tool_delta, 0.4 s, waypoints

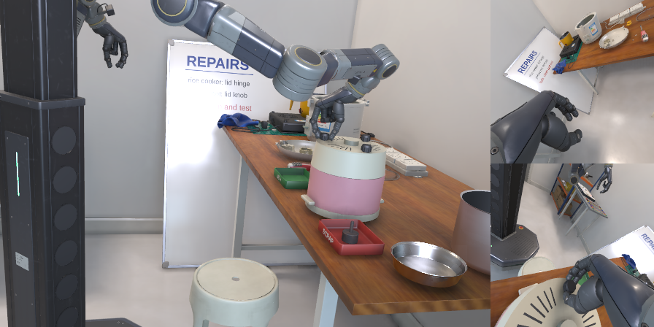R 242 252 1220, 0 100 0, -84 0 55, 19, tips 15 31 124, 24 65 125, 7 65 125, -10 41 64, -21 39 58. L -429 147 1577, 0 100 0, -60 0 -80, 23, tips 15 -28 124, 24 -66 126, 7 -66 125, -10 -40 66, -22 -39 60. Base. Camera 460, 2 28 96, 100 -9 0

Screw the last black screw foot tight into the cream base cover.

R501501500501500554484t502517494i499491498m499492497r500500496l501501497 L500500500500500500501t500500500i500500500m500500500r500500500l500500500 B500500500
